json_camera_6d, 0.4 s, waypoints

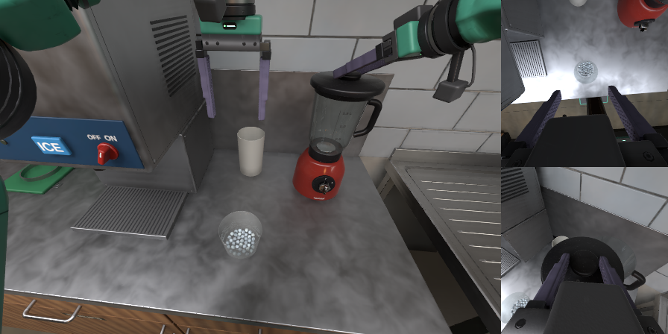R 205 -195 403, -33 -9 94, 92 -25 29, 51. L -25 -101 358, 0 76 65, 99 7 -8, 80. Camera 1441, 0 -76 -65
{"right": {"position": [0.205, -0.195, 0.403], "rotation": [-0.211, -0.963, -0.166, 0.921, -0.253, 0.295], "gripper": 0.051}, "left": {"position": [-0.025, -0.101, 0.358], "rotation": [0.102, -0.642, 0.760, 0.995, 0.067, -0.077], "gripper": 0.080}}

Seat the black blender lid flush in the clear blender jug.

{"right": {"position": [0.239, -0.242, 0.472], "rotation": [-0.176, -0.970, -0.170, 0.945, -0.215, 0.248], "gripper": 0.041}, "left": {"position": [-0.025, -0.101, 0.358], "rotation": [0.101, -0.642, 0.760, 0.995, 0.065, -0.078], "gripper": 0.080}}
